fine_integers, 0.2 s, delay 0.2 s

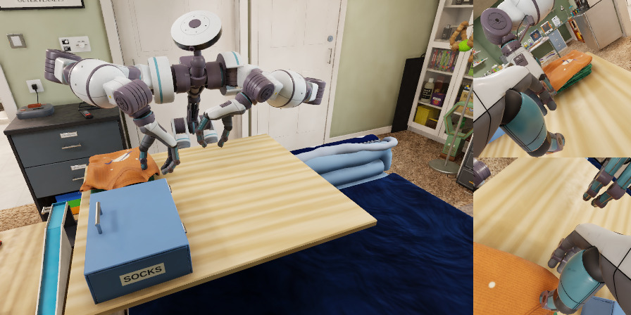R 757 -298 930, 2 -36 -93, -3 93 -37, 45, tips 21 25 153, 29 91 154, 6 91 154. L 736 -88 978, 1 -27 -96, -4 96 -27, 45, tips 22 -25 153, 30 -90 154, 6 -91 154. Base. Camera 1668 -309 1407, -84 28 -46, 33 94 -2
75745,-29808,93044,-556,30704,-5801,4547,2131,2477,15318,2946,9073,15422,594,9057,15397,73646,-8845,97795,605,-31117,4276,4523,2160,-2493,15313,3017,-9041,15412,581,-9071,15414,0,0,0

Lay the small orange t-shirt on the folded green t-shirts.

75719,-30248,92062,-532,30698,-5564,4532,2119,2435,15298,2941,9157,15420,591,9040,15391,73658,-8835,97784,605,-31117,4274,4561,2152,-2457,15301,3020,-9038,15414,583,-9117,15433,4,11,4
